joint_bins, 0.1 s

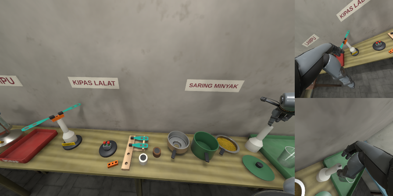R joints 51 101 -91 34 -66 43 -152, 367 -888 268, 0 -5 -100, 18 -98 5, 48, tips 17 14 123, 26 79 125, 6 79 124, -13 40 67. L joints -13 74 53 130 87 -98 25, 407 429 454, 0 0 -100, -100 0 0, 96, tips 17 13 122, 29 -106 123, 6 -107 125, -18 -107 121. Torso joints 771. Base. Camera 138 -25 696, 83 -23 -51, -26 -96 0

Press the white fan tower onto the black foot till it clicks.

128 127 128 127 129 128 127 128 128 128 128 128 128 128 128 128 128 128 128 128 128 128 128 128 128 128 128 255 128 128 128 128 128 128 128 128 128 128 128 128 128 128 128 128
